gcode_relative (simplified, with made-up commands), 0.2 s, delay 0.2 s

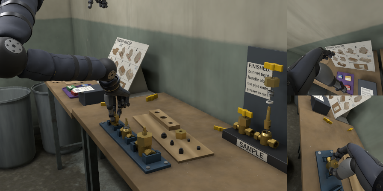R 225 -403 51, 0 0 -100, 96 26 0, 21, tips 15 27 124, 24 63 126, 6 64 125, -10 40 62, -21 39 57. L 581 -95 427, 0 0 -100, -100 0 0, 96, tips 15 12 123, 21 -106 124, 4 -106 125, -13 -107 122, -28 -104 102. Base. Camera -624 -1000 448, 83 47 -30, 48 -88 -3

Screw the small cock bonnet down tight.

T1 G91 G1 X-0.5 Y-0.5 Z-0.7 A-0.1 B-0.1 C-10.5 S5.1
T1 M100 (ring) 0.1 0.5 -1.0
T1 M100 (little) -0.6 -0.5 -1.1
